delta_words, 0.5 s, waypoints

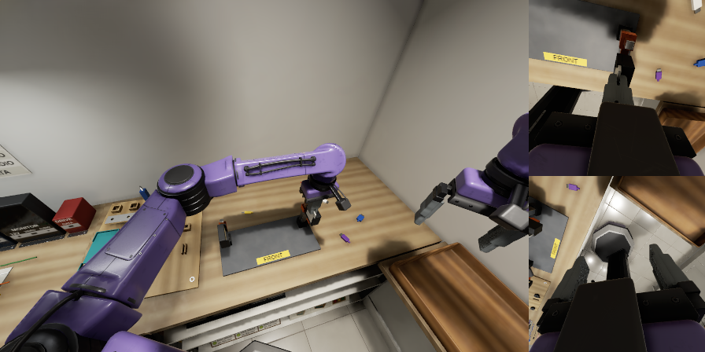R 363 328 197, 0 100 0, 84 0 -55, 94. L 155 498 375, 0 100 5, 96 -1 26, 3. Base. Camera 685, 0 69 73, 100 0 0

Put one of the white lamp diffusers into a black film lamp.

R right 0 L down 1 open 15 B500500500
